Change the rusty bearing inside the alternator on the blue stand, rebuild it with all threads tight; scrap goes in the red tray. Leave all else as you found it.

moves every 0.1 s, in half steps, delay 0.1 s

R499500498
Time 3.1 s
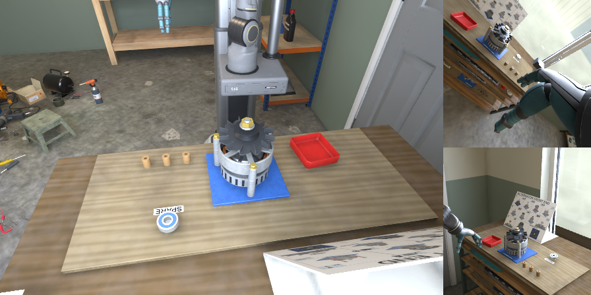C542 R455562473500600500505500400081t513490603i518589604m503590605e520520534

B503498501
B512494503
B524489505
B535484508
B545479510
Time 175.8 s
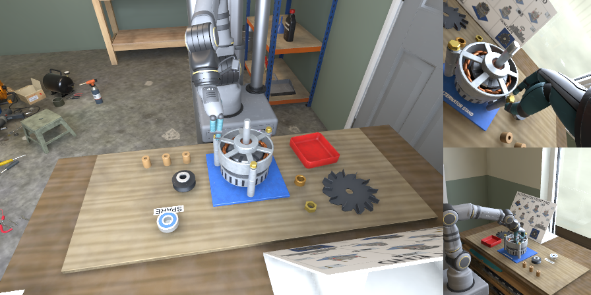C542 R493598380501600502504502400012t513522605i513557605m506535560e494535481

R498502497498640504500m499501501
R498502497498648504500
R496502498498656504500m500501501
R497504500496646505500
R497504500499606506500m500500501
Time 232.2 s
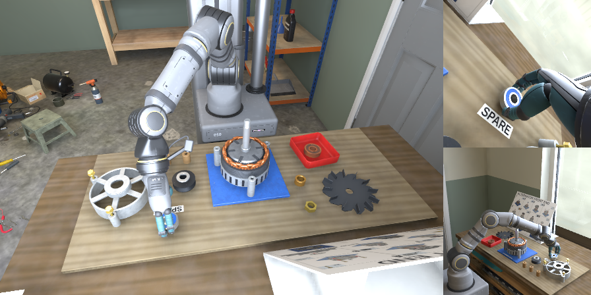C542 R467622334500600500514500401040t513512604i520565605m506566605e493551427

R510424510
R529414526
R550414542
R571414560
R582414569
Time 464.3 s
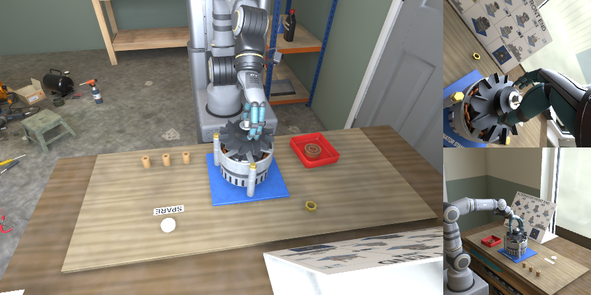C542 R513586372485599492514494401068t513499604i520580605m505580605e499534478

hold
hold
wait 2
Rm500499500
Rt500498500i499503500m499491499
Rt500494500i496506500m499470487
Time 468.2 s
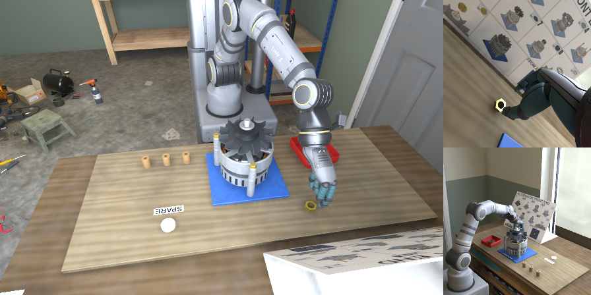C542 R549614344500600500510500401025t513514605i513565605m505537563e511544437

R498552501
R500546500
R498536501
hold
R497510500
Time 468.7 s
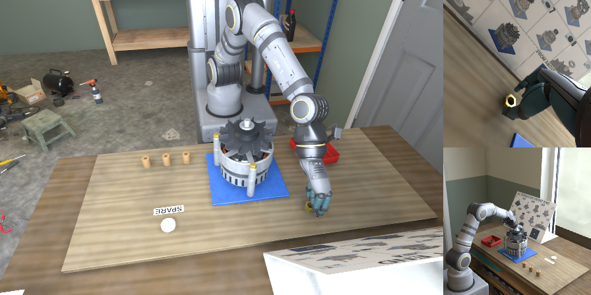C542 R549623344500600500510500400025t513514605i513565605m505537563e513546435

hold
hold
hold
Rt500506500i500495500
hold
Ri500495500
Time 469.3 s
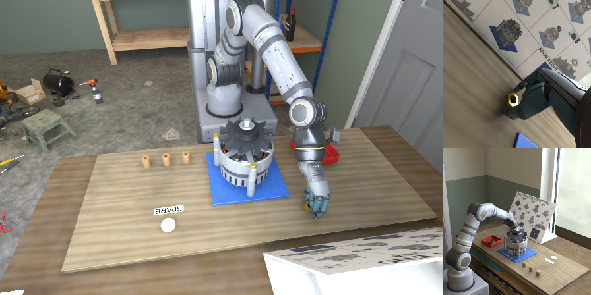C542 R549625344500600500510500400021t513516605i513563605m505537563e513546435

Rt500505500i500495500
Rt500504500i500495500
Rt500504500i500495500
Rt500505500i500495500
Rt500501500i500499500
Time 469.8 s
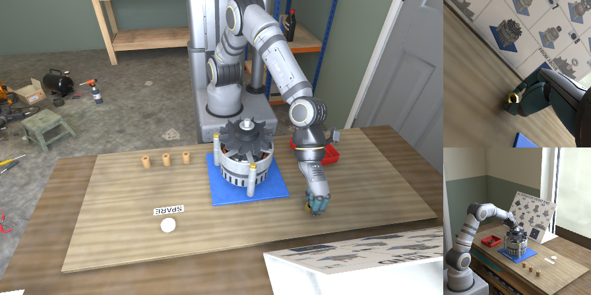C542 R549625344500600500510500400012t513522605i513556606m505537563e513546435

Rt500506498i500494498m500500499
Rt500511497i501490497m500500497
Rt501514496i502487496
Rm500500497
R500494500t501514496i502486496m500500497
R500484500
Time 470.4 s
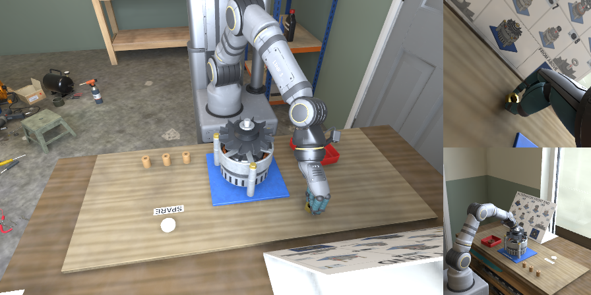C542 R549625344500600500510500400010t513523604i513555605m505537560e513546435

R498464501m500500497
R497438500
R487416507500486500500
R472400520500466500500m500500498
R456394534500442500500
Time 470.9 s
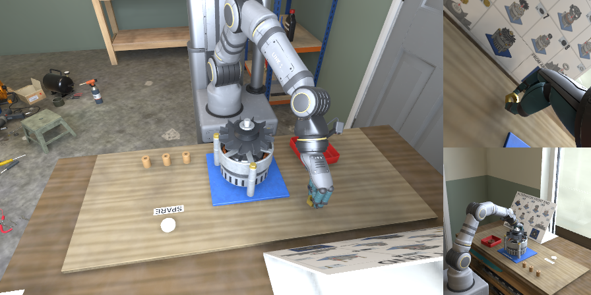C542 R548617344500600500511500401010t513523604i513555605m505537556e511545437

R441392545500426500500
R435392550500414500500m500501498
R431392552500406500500
R429398556502400499500
R425404560500394497500
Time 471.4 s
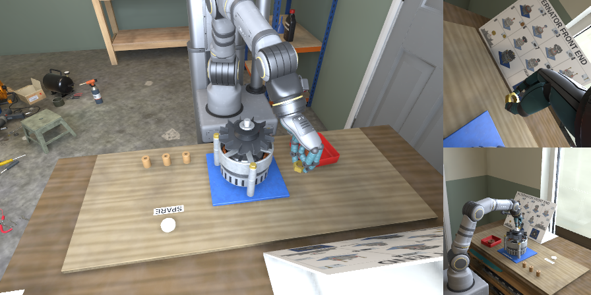C542 R538596352499600500555500417010t513523604i513555605m505538553e498538447

R420416563500388497500
R416430565500384497500
R416446565502386499500
R419462561503390500500
R428482554503406500500
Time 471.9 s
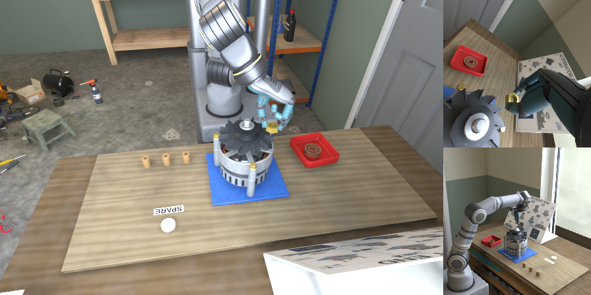C542 R522579365500600499597500478010t513523604i513555605m505538553e491539446

R445500540503428500500
R464510526503454500500
R482510513503474500500
hold
hold
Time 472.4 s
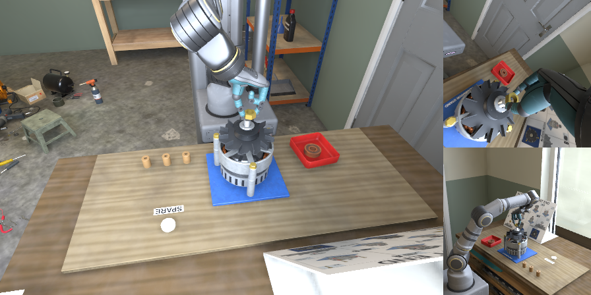C542 R512578373500600499597500525010t513523604i513555605m505538553e486543441

hold
hold
R497502500
R497506500502500499500
R497510500
R497512500
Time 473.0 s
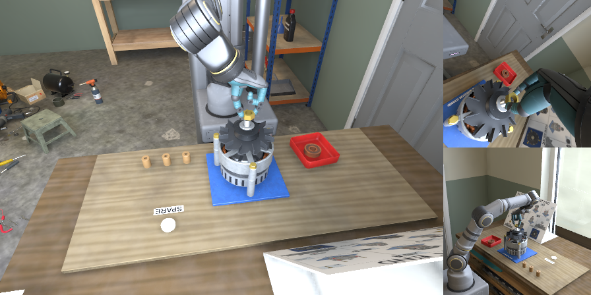C542 R512579373500600500596500527010t513523604i513555605m505538553e486543440

R497512500
R497512500
R499512498
R500512500
R500510500
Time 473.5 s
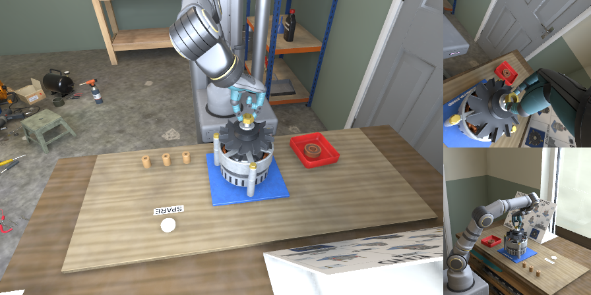C542 R511581373500600500596500527010t513523604i513555605m505538553e486543440

hold
hold
hold
R500502497500516500500
R502502499500536500500
R502502499500568500500
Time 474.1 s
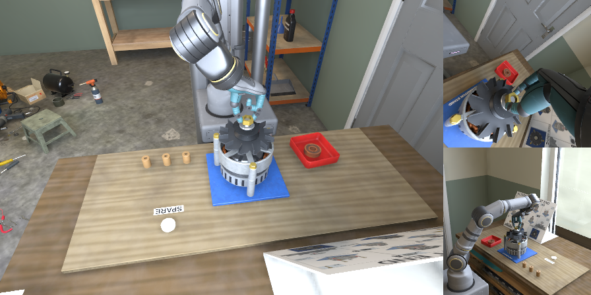C542 R511582373500600500597500526010t513523604i513554605m505538553e486543441

R503502498500596500500
R500502497500622500500
R500502497500638500500
R498502497500646500500
R498502497500650500500
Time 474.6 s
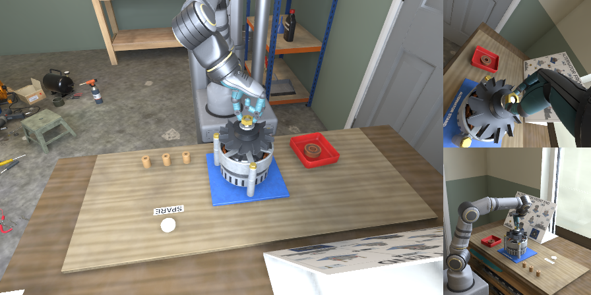C542 R512582373500600500592500462011t512522604i513554605m505538553e494535457

R498502497498650501500
R496500498498650501500
R497500500498650501500e598520553
R497500500498650501500
R497500500498650501500e629542493
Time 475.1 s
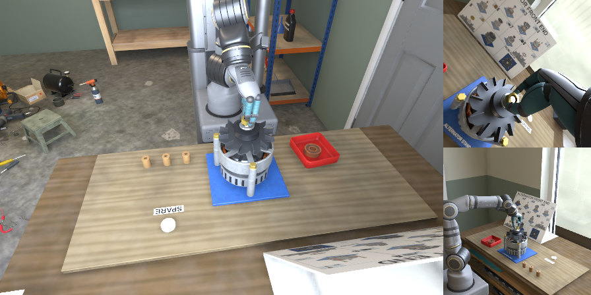C542 R512582373501600501514501401010t512524604i513555605m506538553e511535476

R497500500500644503500
R497502500500606503500
hold
hold
hold
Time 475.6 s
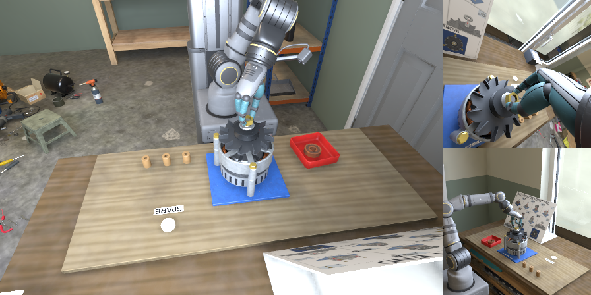C542 R512583372500600500434500425010t512524604i513555605m505538553e532543472

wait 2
Rt501506498i501493498
Rt499500500i500499500
Rt500499500i500501500
Rt500499500i500502500
Rt500498500i500502500
Rt500497500i500502500
Rt500492500i500508500m500499503
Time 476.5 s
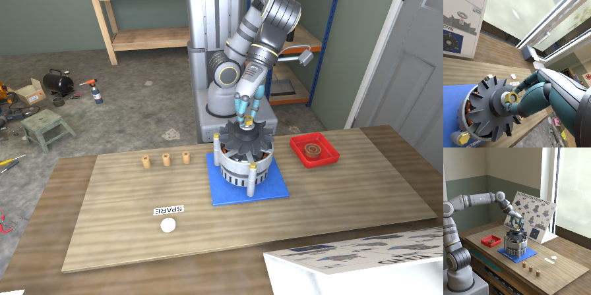C542 R511583373500600500432500426014t513521604i512558606m505538553e533543472

Rm500500505
Rm500500505
Ri500502500m500500505
Rm500500504
Rm500499504
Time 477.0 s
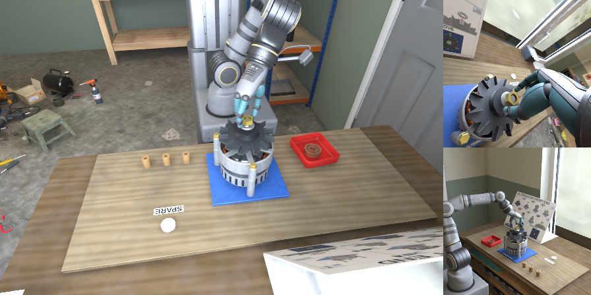C542 R511583373500600500432500426025t513514604i512565606m505537559e533543472

hold
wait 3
R498500511
R500502534
R508502551
R519502553
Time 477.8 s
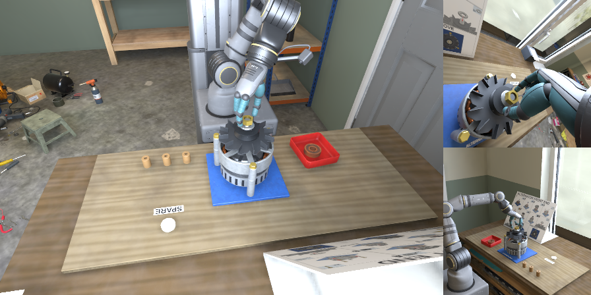C542 R511583374500600500433500426025t513514604i512565606m505536562e533543473

R533502538
R542502517i501496499
R544502493
R538500470i502495499
R519502454i502499500
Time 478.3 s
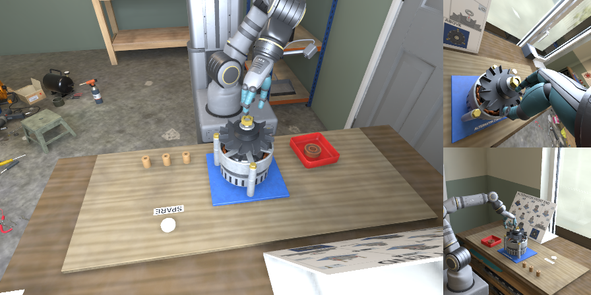C542 R517583382500600500432500426024t513514604i512564605m505536562e536546480

R492502451
R470502462i501503501
R457500482i500503501
R454500504i499506501
R458500528500502500500i498507501
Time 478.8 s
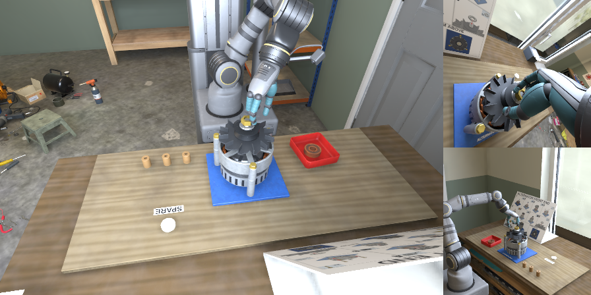C542 R517583374500600500433500426022t513514604i515560605m505536562e535544474

R473500544i498505500
R502500548i498498500
R526502536i498495500
R542502517i498493500e519514516
R543502494i500491500e516510495
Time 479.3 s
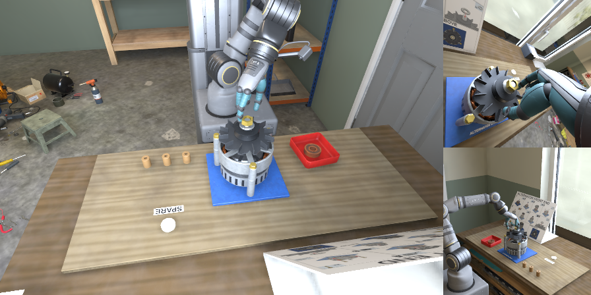C542 R514583381500600500432500427028t513514604i512572605m505536562e535545480

R538500470i502491500
R520502453
R494502450
R471502464i501502500
R455500483i500503500
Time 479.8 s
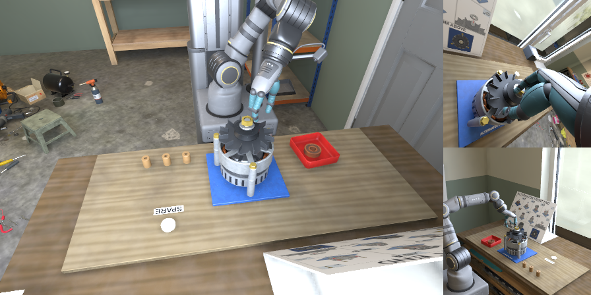C542 R520583376500600500432500427022t513513604i513560605m506536562e536546475

R452500505i500506500
R457500526i498508500
R468500545i497510501
R493500552i495503500
R525500538i497497500
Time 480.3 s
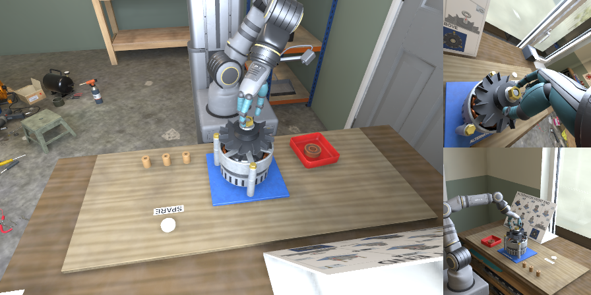C542 R512584377500600500432500426027t513514604i514570605m506536562e534544476

R542502517i499495500
R544502496i501493500
R539502472i502492500
R526502454i502493500
R495504449
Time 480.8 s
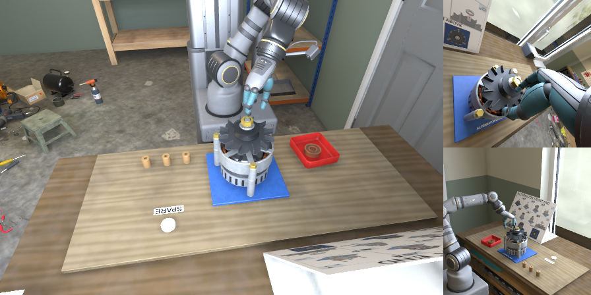C542 R519583381500600500432500427024t513513604i512563605m506536562e536546479

R470502462i501502500
R456502480i500505500
R454502504i499507500
R457500526i498509501
R468500545i497511501
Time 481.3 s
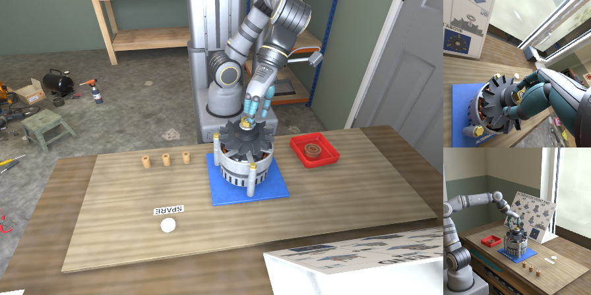C542 R517584374500600499433500426021t513514604i516558604m506536562e534544474

R493500552i496502500e514514544
R525500538i498497500
R542500517i499495500
R543500494i500493500
R539500472i502492500
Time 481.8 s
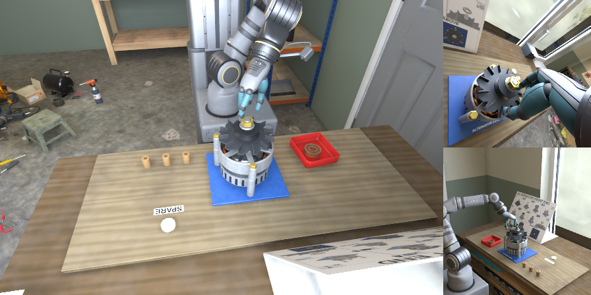C542 R515584381500600500432500427028t513514604i510572605m506536562e536546480

R525502452i502494500
R495504449
R470502462
R456502480i500504501
R451500491i499507501
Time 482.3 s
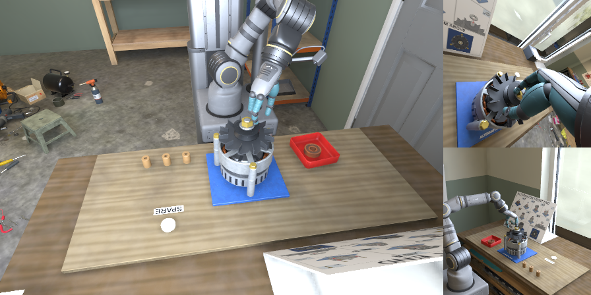C542 R519584375500600500432500427022t513513604i513559605m506536562e536545474

R454500491i498508501
R460498492i498510501
R478498494i498504499
Ri499500499
Ri500498499
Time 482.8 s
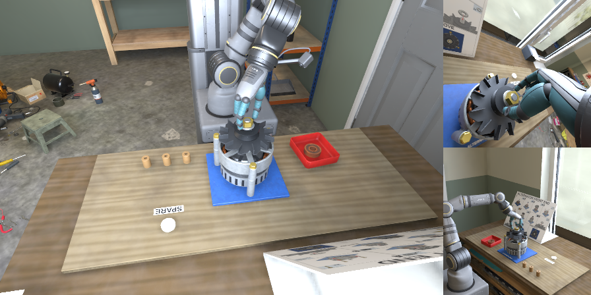C542 R512584373500600500432500427026t513514604i513568606m506536562e534544472

Ri500497500
hold
R499500498500494500500
R499500498500458500500
R499500498500418500500e423464533
R499500498500388500500
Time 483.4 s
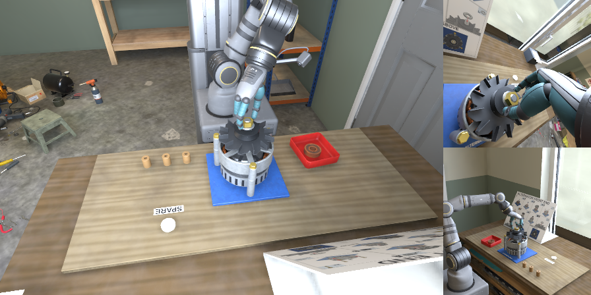C542 R511584373500600500440500420025t513514604i512565605m506536562e532543473

R499502498500374500500
R500504497500370500500
R498504497500368500500
R498504497500368500500
R499502496500368500500
